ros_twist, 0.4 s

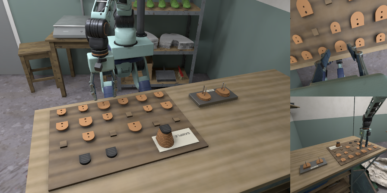R 516 -226 903, 1 1 -100, 1 -100 -1, 69. Base. Camera 1287 -323 1407, -78 29 -56, 33 94 2

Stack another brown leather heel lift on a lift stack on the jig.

twist: {linear: {x: -0.002, y: -0.016, z: -0.044}, angular: {x: 0.00, y: 0.00, z: 0.00}}
gripper: {position: 0.069}
cmd_vel: {linear: {x: 0.000, y: 0.000}, angular: {z: 0.000}}
